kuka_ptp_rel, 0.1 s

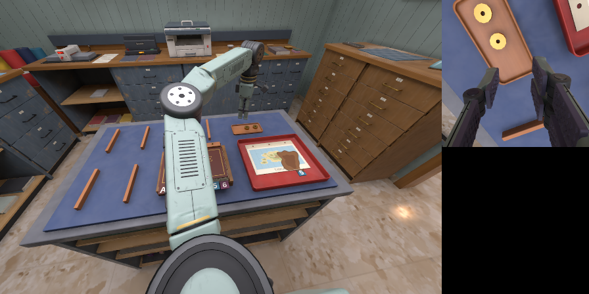R joints -11 111 94 59 69 97 68, 820 -219 972, -1 0 -100, -89 45 1, 36. Torso joints 619. Base. Camera 236 -13 1351, 70 -11 -71, -16 -99 0

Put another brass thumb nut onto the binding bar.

PTP_REL {A1 1.22, A2 -0.91, A3 0.97, A4 -1.00, A5 0.34, A6 -0.94, A7 -4.61}
